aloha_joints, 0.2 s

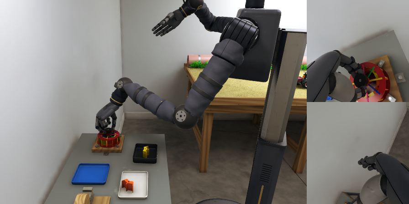R joints 86 46 -61 133 -122 89 -26, 501 -79 1359, 43 77 -47, 68 -62 -38, 96, tips 15 -12 123, 21 106 124, 4 106 125, -13 107 122, -28 104 102. L joints 22 20 -16 88 0 -87 55, 569 309 934, -9 -8 -99, -73 -67 12, 23, tips 15 -27 124, 24 -66 125, 6 -65 125, -9 -41 57, -21 -40 52. Torso joints 868. Camera -29 1127 1468, 39 -84 -37, -91 -42 2
[0.379, 0.353, -0.279, 1.532, -0.001, -1.512, 0.961, 0.24, 0.015, -0.027, 0.124, 0.024, -0.066, 0.125, 0.006, -0.065, 0.125, -0.009, -0.041, 0.057, -0.021, -0.040, 0.052, 1.508, 0.811, -1.059, 2.313, -2.127, 1.550, -0.462, 1.00, 0.015, -0.012, 0.123, 0.021, 0.106, 0.124, 0.004, 0.106, 0.125, -0.013, 0.107, 0.122, -0.028, 0.104, 0.102, 0.868]

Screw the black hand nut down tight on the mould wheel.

[0.354, 0.493, -0.314, 1.560, 0.306, -1.301, 0.546, 0.09, 0.016, -0.040, 0.121, 0.023, -0.058, 0.123, 0.006, -0.061, 0.123, -0.011, -0.042, 0.057, -0.021, -0.040, 0.052, 1.507, 0.813, -1.058, 2.312, -2.126, 1.549, -0.464, 1.00, 0.015, -0.012, 0.123, 0.021, 0.106, 0.124, 0.004, 0.106, 0.125, -0.013, 0.107, 0.122, -0.028, 0.104, 0.102, 0.867]
